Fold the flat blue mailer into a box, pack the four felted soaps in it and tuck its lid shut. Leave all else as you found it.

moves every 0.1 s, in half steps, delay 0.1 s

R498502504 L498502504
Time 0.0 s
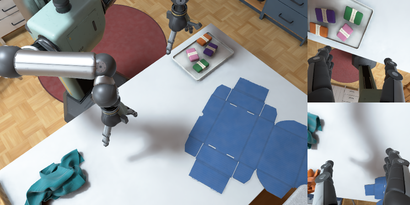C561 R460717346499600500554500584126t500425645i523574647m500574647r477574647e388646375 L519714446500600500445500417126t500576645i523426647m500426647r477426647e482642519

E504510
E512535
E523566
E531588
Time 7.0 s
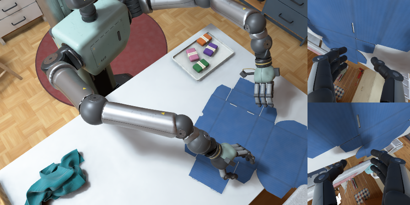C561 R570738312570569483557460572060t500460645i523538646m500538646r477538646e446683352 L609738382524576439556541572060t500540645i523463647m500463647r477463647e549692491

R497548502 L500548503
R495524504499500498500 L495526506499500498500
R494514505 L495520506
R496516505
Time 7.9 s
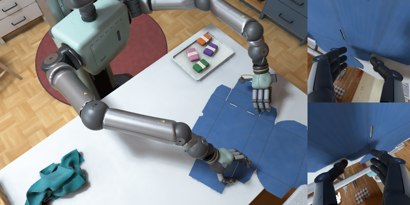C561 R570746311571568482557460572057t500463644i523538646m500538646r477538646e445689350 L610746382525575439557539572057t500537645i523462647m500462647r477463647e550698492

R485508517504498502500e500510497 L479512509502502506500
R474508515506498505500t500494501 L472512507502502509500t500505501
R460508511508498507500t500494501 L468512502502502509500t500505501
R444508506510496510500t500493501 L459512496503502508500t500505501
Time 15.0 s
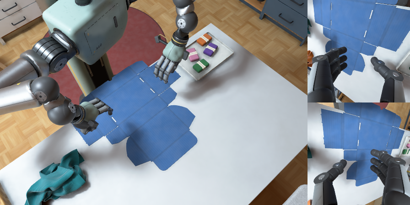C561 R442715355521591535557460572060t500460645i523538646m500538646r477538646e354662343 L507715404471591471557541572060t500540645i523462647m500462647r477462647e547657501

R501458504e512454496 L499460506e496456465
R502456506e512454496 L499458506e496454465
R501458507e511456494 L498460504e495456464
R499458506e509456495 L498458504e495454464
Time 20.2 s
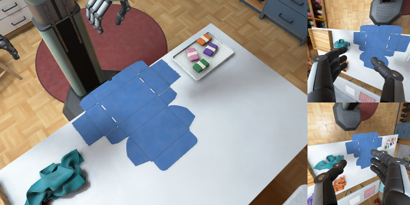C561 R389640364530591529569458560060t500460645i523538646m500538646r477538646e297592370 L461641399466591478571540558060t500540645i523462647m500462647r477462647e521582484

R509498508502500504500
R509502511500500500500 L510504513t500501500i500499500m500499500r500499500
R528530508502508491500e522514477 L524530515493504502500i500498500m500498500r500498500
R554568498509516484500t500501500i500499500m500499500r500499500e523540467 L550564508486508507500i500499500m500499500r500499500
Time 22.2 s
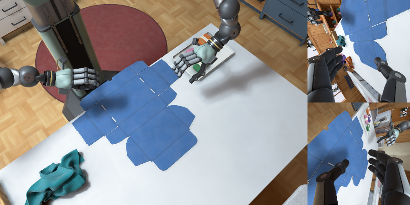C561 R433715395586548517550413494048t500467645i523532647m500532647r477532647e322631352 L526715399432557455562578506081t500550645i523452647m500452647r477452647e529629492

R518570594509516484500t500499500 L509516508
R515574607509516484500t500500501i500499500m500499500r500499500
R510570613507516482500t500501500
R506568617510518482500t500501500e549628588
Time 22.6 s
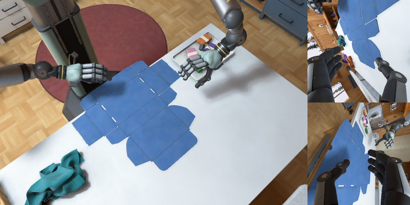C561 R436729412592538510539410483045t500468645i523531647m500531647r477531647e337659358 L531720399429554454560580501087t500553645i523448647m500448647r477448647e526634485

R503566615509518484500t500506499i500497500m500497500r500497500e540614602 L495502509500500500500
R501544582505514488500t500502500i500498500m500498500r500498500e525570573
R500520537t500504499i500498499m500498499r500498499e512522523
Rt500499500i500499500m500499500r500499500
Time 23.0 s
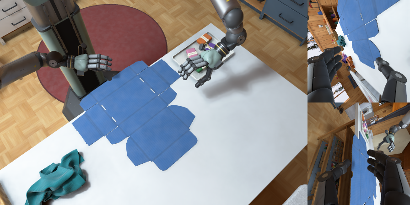C561 R437742435596526500526407473040t500471645i523529647m500529647r477529647e344685381 L531720399429554454561579500087t500553645i523448647m500448647r477448647e526634485

Rt500499500
hold
hold
R498502506
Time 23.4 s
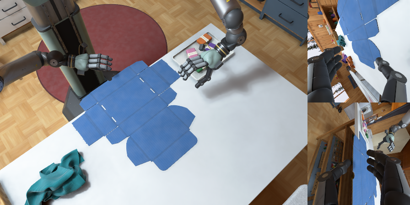C561 R437742434596527500526407473040t500471644i523528647m500528647r477528647e344685381 L531720399429554455561579500087t500553645i523448647m500448647r477448647e526634485

R496502505
hold
hold
R518528500i500499500m500499500r500499500e500498497
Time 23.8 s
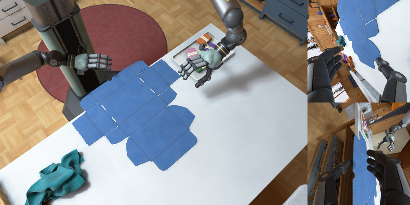C561 R437742434596527500526407474040t500470645i523528647m500528647r477528647e344685381 L531720399429554454561579500087t500553645i523448647m500448647r477448647e526634485

R537550497t500503500i500496500m500496500r500496500e501508511
R546544492t500502500i500498500m500498500r500498500e515504504
R549524489501498498500t500507499i500496499m500496499r500496499
R552512481t500501500i500498500m500498500r500498500
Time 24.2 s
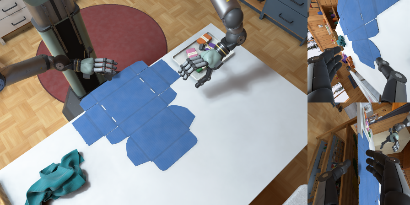C561 R445750433597526500525407474036t500472645i523526647m500526647r477526647e346688385 L531720399429554454561579500087t500553645i523448647m500448647r477448647e526634485

R552504478t500504500i500495500m500495500r500495500
R533500486t500503501
R513500498i500495500m500495500r500495500
R503498503t500504500i500495500m500495500r500495500
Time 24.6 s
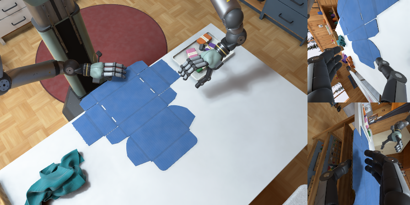C561 R453751428597526501525407473029t500475644i523522646m500522646r477522646e349688384 L531720399429554455561579500087t500553645i523448647m500448647r477448647e526634485

Rt500505500
Rt500503499i500499500m500499500r500499500
Rt500508498i500497499m500497499r500497499
Rt500502500i500497500m500497500r500497500
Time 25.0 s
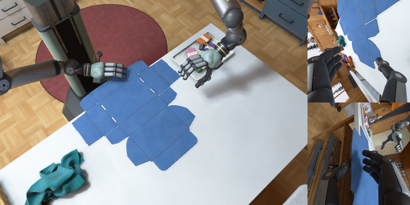C561 R454750428597526501525407473020t500479645i523518646m500518646r477518646e349687383 L531720399429554454561579500087t500553645i523448647m500448647r477448647e526634485

Rt500503500i500496500m500496500r500496500
Rt500497501i500496501m500496501r500496501
Ri500496500m500496500r500496500
Ri500495500m500495500r500495500
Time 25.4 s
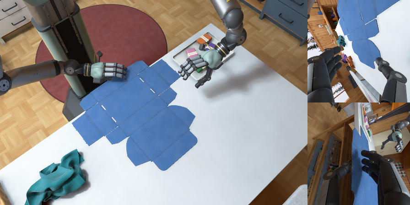C561 R454750428597526501525407473014t500482644i523514647m500514647r477514647e349687383 L531720399429554454561579500087t500553645i523448647m500448647r477448647e526634485

Ri500495500m500495500r500495500
Ri500495500m500495500r500495500
Ri500495500m500495500r500495500
Rt500501500i500499500m500499500r500499500
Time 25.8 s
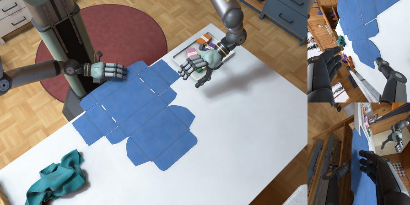C561 R454750428597526501525407473011t500480645i523508647m500508647r477509647e349687383 L531720399429554454561579500087t500553645i523448647m500448647r477448647e526634485

Rt500507498i500498499m500498499r500497498
Rt500513495i500495497m500495497r500494496
Rt500516493i500493496m500493496r500491495
Rt500512496i500495498m500495498r500492497
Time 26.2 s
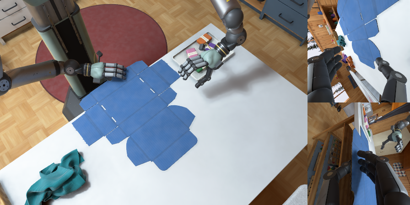C561 R454750428597526501525407473001t500486643i523503644m500504645r477509646e349687383 L531720399429554454561579500087t500553645i523448647m500448647r477448647e526634485

Rt500510496i500497499m500496498r500490496
hold
Rt500510496i500498500m500494498r500487496
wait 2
R500482500507500501500t500511496i500498499m500493497r500487495 L477524499
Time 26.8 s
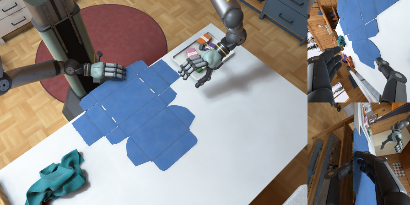C561 R454750428597526501525407474000t500486643i523500644m500504645r477508647e349687383 L531720399429554454561579500087t500553645i523448647m500448647r477448647e526634485

R501462498514500499500e501472462 L458546491
R503452497517500496500e501470459 L448554487502500501500
R501452498517500496500e498470462 L452548488
R500454500515500497500 L469530497
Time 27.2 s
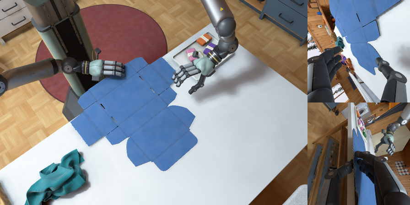C561 R454742427597524503523409465000t500486643i523499644m500503645r477507647e348684379 L523729395429554455560580500087t500553645i523448647m500448647r477448647e524639483

R500452500515498494500 L485510506
R500454500515498494500
R503458500514500496500
R502474501510500498500
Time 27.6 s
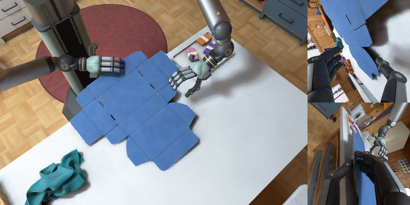C561 R454730426598520506521414454000t500486643i523499644m500503645r477507647e345679374 L521731394429554455561580500087t500553645i523448647m500448647r477448647e523641482

R500492503
hold
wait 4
L494500508
hold
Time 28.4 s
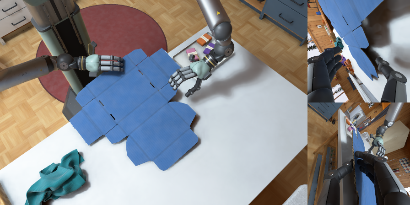C561 R454729426598520506520414453000t500486643i523499644m500503645r477507647e344679373 L521731394429554455561580500087t500553645i523448647m500448647r477448647e523641482

hold
Rt500512495i500497499m500493497
L492506509
L479528506
L465548502
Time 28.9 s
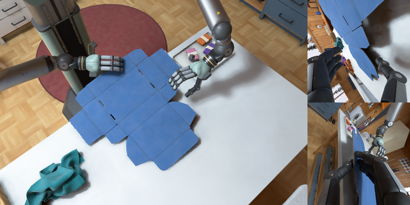C561 R454729426598520506520414453000t500486643i523499644m500503645r477507647e344679373 L520732394429554455561579500087t500553645i523448647m500448647r477448647e522643481

L453542497500504500500
L445522493500508500500
L440510491502510501500
L435504490502514501500
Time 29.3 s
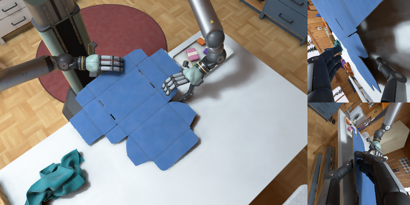C561 R454729426598520506520414453000t500486643i523499644m500503645r477507647e344679373 L511739391427554458561579498086t500552645i523448647m500448647r477448647e519646477

L430502490503516503500
R500504506 L431504492502518501500t500503500
R500522506496500502500 L453504503493520496500
R498540506489502504500e518504500 L473506514482520493500
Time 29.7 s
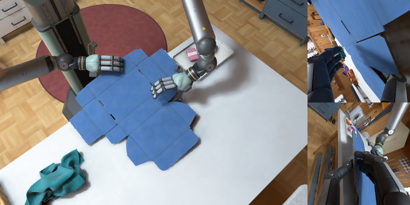C561 R454730426598520506520414453000t500486643i523499644m500503645r477507647e345680374 L499740388423555467561579490085t500551645i523448647m500448647r477448647e517645471

R496548507486502504500 L482506521475520492500t500505500
R501548508485500503500 L486508522475522492500t500505499
R499550507483500504500 L488510521475522489500
R498550506485502506500 L489510519475520489500t500505499
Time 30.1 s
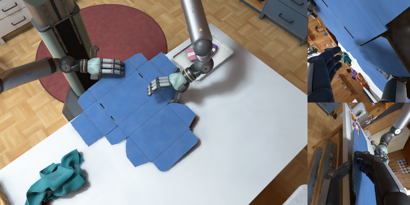C561 R454739426597522503522410461000t500486644i523499644m500503645r477507647e347683377 L497740390422555469563572470086t500552645i523448647m500448647r477448647e518645472

R497550503488502505500 L492512519475520492500
R499546504488500505500e519508508 L496512520476522491500
R499528504492500504500e518500500 L495512519476522491500
R500512506i500499499m500492496r500486494 L496512517475522489500
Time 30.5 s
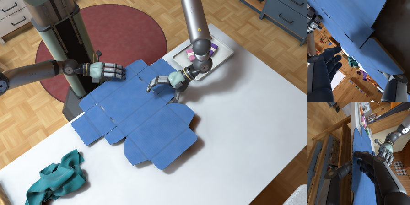C561 R453749427597526500525407472000t500486644i523498643m500503645r477508647e349687382 L496742392422556470562559448087t500553644i523448647m500448647r477448647e519644473

L497512519475520489500
L499512517475520489500t500504501
L500510516475522489500
L500510516475522489500
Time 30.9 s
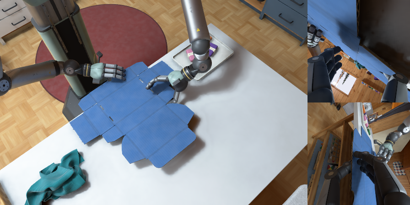C561 R454750427596526499525407473000t500485644i523498643m500503645r477508647e350687383 L496744395422556472555539427089t500555645i523448647m500448647r477448647e519643473

L503510515475522489500
L503508515476520488500t500499500
L501508514476518488500
R499502504 L501508514473516485500i500502500m500501500r500501500
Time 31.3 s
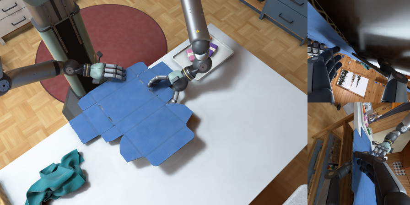C561 R454750427596526499525407473000t500485644i523498643m500502645r477508647e350687383 L497746396422557473547523415092t500558645i523446647m500448647r477448647e519643472

L499504517471508481500t500495500
L493496518470500477500t500488500i500505501m500505500r500505500
L490496521472498477500t500483500i500507501m500508500r500508500
L488498524476500482500t500484499i500507501e506504524
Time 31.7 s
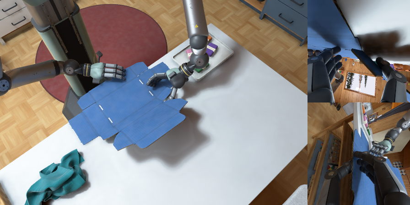C561 R454750427597526499525407473000t500486644i523498643m500502645r477507647e350687383 L496745398427560467544504410085t500552645i523449646m500449647r477449647e522639477

L488500524479502488500t500492500i500503501m500502500r500502500e502518520
L487502525481502489500t500501500i500500501m500497500r500497500e499520510
L486502530482506490500t500511500i500493501m500490500r500490500e498518506
L484502534484512491500t500505500i500496501m500497500r500497500e495520506
